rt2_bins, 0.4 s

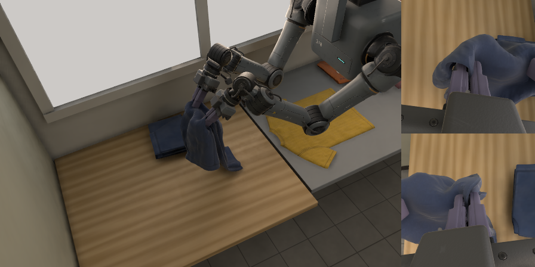R 633 -90 376, 65 17 -74, 14 -98 -11, 7. L 633 19 377, 63 -23 -74, -23 -97 11, 7. Base. Camera 979 932 1355, -22 -65 -73, -91 41 -9

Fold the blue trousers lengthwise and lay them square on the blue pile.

0 124 129 176 124 102 128 238 124 130 176 130 102 122 242 128 128 128
